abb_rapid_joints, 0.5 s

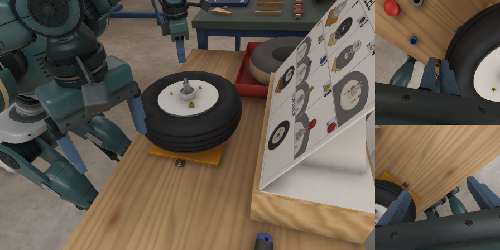R joints 132 53 -114 91 -66 100 -115, 460 -311 255, 1 0 -100, -50 -87 0, 97. L joints 114 38 -100 108 -70 89 92, 415 136 172, 0 0 -100, 42 -91 -1, 9. Torso joints 260. Base. Camera 685 -541 529, -29 70 -65, 95 30 -10
T_ROB_R: MoveAbsJ [131.5,52.6,-113.9,90.6,-66.0,99.6,-115.2], vmax, fine, tool0;
T_ROB_R: g_MoveTo 97.0;
T_ROB_L: MoveAbsJ [114.4,38.2,-100.3,107.9,-70.3,89.5,92.4], vmax, fine, tool0;
T_ROB_L: g_MoveTo 9.0;
Set_torso [259.7];
Set_base [0.0,0.0,0.0];

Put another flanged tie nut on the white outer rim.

T_ROB_L: MoveAbsJ [117.4,25.5,-101.2,99.5,-65.3,87.1,118.1], vmax, fine, tool0;
T_ROB_L: g_MoveTo 0.0;
Set_base [0.1,0.0,0.0];
